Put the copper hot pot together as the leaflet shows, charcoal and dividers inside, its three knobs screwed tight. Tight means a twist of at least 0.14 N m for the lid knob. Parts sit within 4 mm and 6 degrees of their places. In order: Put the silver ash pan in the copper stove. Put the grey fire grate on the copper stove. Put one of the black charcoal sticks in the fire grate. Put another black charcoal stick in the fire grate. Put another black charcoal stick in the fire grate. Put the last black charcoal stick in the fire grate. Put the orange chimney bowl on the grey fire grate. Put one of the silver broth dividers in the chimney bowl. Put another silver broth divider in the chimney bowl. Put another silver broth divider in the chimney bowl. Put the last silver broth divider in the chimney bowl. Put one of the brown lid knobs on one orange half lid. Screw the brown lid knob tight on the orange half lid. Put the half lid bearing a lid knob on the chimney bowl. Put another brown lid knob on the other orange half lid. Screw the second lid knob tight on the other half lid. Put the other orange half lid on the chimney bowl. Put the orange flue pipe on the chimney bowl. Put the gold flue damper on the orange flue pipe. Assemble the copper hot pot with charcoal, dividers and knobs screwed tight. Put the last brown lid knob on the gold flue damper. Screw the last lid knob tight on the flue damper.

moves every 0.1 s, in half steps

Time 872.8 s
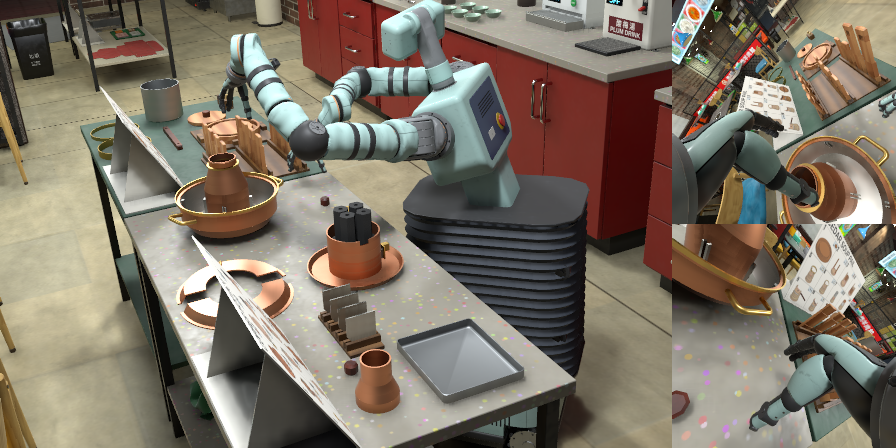C526 R464714783500600500405500532081t513489603i518589604m504590605e507672847 L425658747501600500564500423081t513511603i518411604m503410606e474655679

hold
hold
hold
hold
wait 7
B497503500
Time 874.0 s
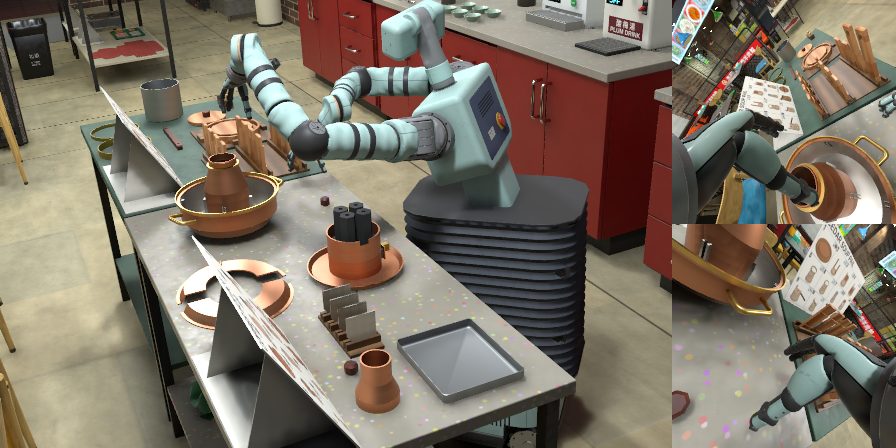C526 R464714782500600500405500532081t513489603i518589604m504590605e507672847 L425658747501600501564500423081t513511603i518411604m503410606e474655679

B489511500
B480520501
B476523501
B481519501
B491509501
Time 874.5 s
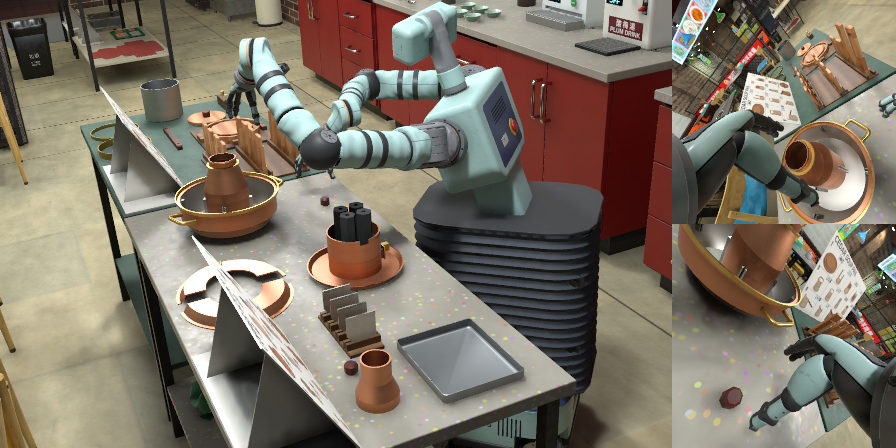C526 R470713767500600501405499532081t513489603i518589604m504590605e512672835 L432657732500600502565501424081t513511603i518411604m503410606e480655667

hold
hold
hold
hold
hold
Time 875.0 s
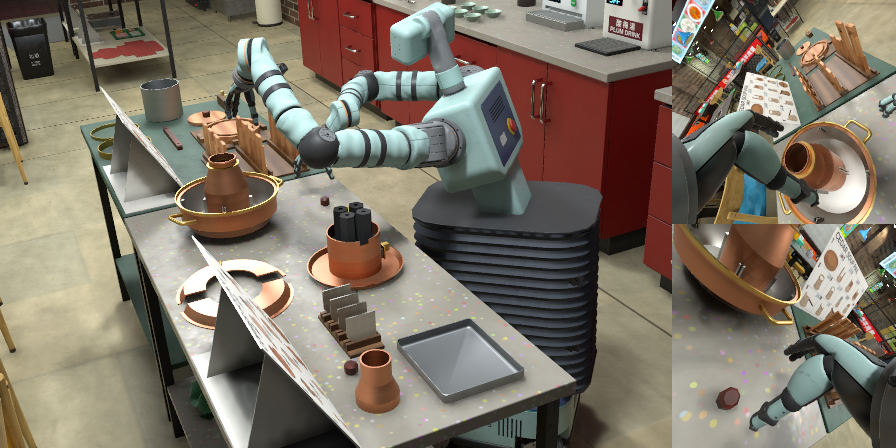C526 R470714769500600500405500532081t513489603i518589604m504590605e512672834 L431658734500600501565500424081t513511603i518411604m503410606e480655666

hold
hold
hold
hold
hold
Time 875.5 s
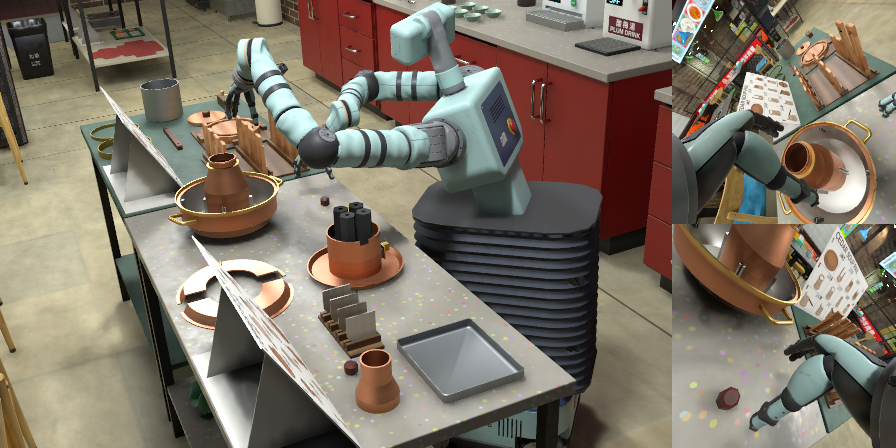C526 R469714770500600500405500532081t513489603i518589604m504590605e512672834 L431658734501600501565500424081t513511603i518411604m503410606e480655666

hold
hold
B502499500
B509492500
B519483499
